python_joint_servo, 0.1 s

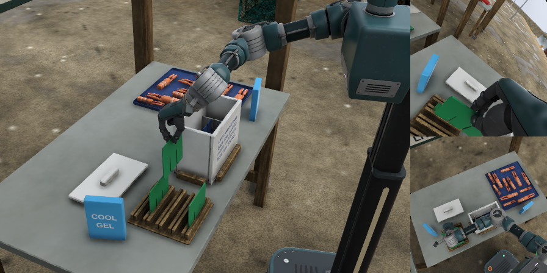R joints 71 -1 -84 78 33 -93 91, 578 160 303, 0 1 -100, 97 -25 0, 0, tips 15 38 124, 24 51 125, 6 51 125, -10 41 57, -21 41 52. Torso joints 832. Base. Camera 374 1191 1063, 8 -81 -58, -99 -13 4
arm.servo_j([1.243, -0.024, -1.464, 1.354, 0.575, -1.619, 1.585])
arm.gripper.move(0.000)
arm.move_thumb(0.015, 0.038, 0.124)
arm.move_index(0.024, 0.051, 0.125)
arm.move_middle(0.006, 0.051, 0.125)
arm.move_ring(-0.010, 0.041, 0.057)
arm.move_little(-0.021, 0.041, 0.052)
torso.move(0.832)
base.move(0.000, 0.000, 0.000)

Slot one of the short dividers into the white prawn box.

arm.servo_j([1.289, 0.094, -1.418, 1.531, 0.627, -1.635, 1.476])
arm.move_thumb(0.016, 0.052, 0.119)
arm.move_index(0.022, 0.045, 0.123)
arm.move_middle(0.006, 0.044, 0.122)
arm.move_ring(-0.010, 0.042, 0.056)
arm.move_little(-0.021, 0.042, 0.051)
